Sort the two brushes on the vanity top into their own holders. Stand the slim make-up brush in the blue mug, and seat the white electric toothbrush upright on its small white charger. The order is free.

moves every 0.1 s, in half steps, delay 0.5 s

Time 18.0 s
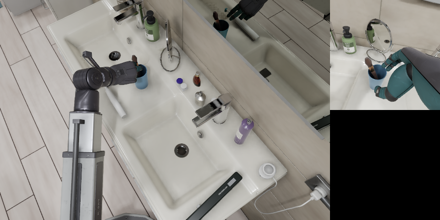C563 R447706394491589544595494532049t514516622i524580623m507580623r491531578l482532570e427675337

R459520494466492483500
R464526495466492483500
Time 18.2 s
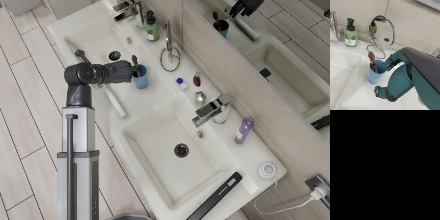C563 R443707393496595532593492535049t514516622i524580623m507580623r491531578l482532570e421674340

R466534496466492483500
R471544498466492485500
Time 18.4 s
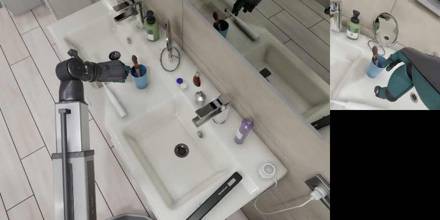C563 R438709392500598520592492539049t514515622i524580623m507580623r491531578l482532570e416672344

R476552499466494485500
R484558502469494486500
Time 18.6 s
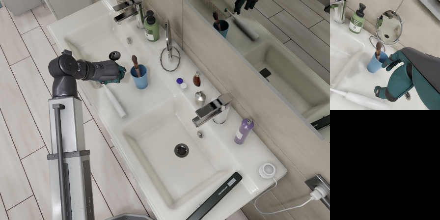C563 R433710390506599508591491541049t514515622i524580623m507580623r491531578l482532570e410673348

R491560504474494488500
R499548503482496492500
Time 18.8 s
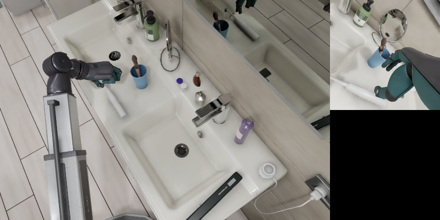C563 R430713389512599497589491545049t514515622i524580623m507580623r491531578l482532570e405674351

R501532502488498496500
R502516499
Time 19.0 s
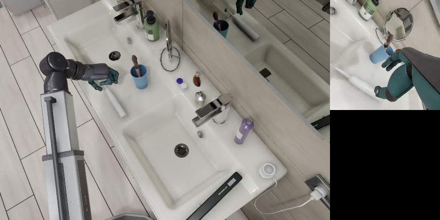C563 R427718389518597485587491549049t514515622i524580623m507580623r491531578l482532570e400678355

R502504499497500499500
hold
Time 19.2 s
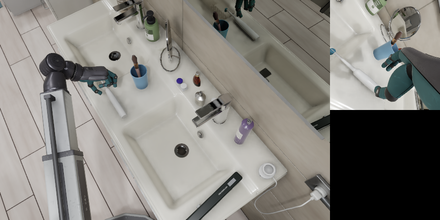C563 R425724388524594475586492551049t514515622i524580623m507580623r491531578l482532570e396683359

hold
hold
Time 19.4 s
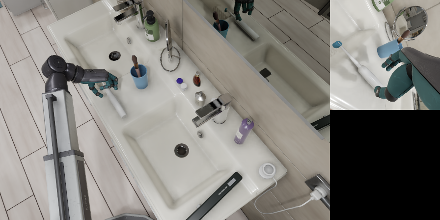C563 R425729388526592470585493553049t514515622i524580623m507580623r491531578l482532570e395689362

hold
R503500501
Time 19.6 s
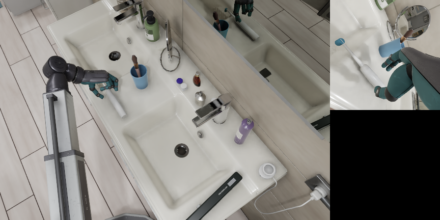C563 R425730388527591468585493553049t514515622i524580623m507580623r491531578l482532570e394690363

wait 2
R505508502t501501500i500499500m500499500
R505516502503500501500t501503500i500498500m500498500
R505526502503502501500t501505499r500500499
R505532502t501510498i500495500m500496499r500499497l501500498
R505534502t500501500i500498500m500499500r500500499l500500501
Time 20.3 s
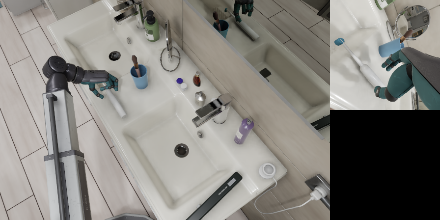C563 R425730388527591468585493553049t514515622i524580623m507580623r491531578l482532570e394691363

R503528501t500502500i500497500m500496499r500500499l501500500
R502522499t499496501i500501500m500501500r500500501l500501502
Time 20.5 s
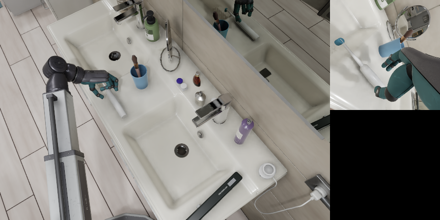C563 R425730388527591468585493553049t515516622i524580623m507580623r491531578l482532570e394691363

R503514501m500501500
R503506501
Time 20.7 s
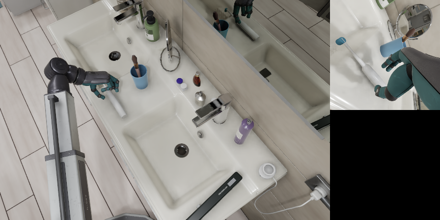C563 R426733388527591469585493552045t515518622i524578623m507578623r491531578l482532570e395693363

hold
Rt500502500i500499500m500499500
